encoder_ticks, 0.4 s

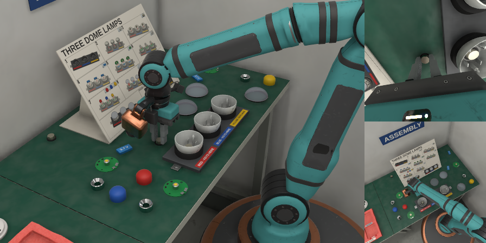R joints -40 -18 131 0 67 -69, 354 245 819, 0 0 -100, -94 -33 0, 20. Camera -503 890 1612, 63 -54 -57, -65 -76 0
1593,1843,3543,2048,2805,1259,20

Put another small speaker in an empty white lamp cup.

1598,1824,3511,2048,2857,1254,14
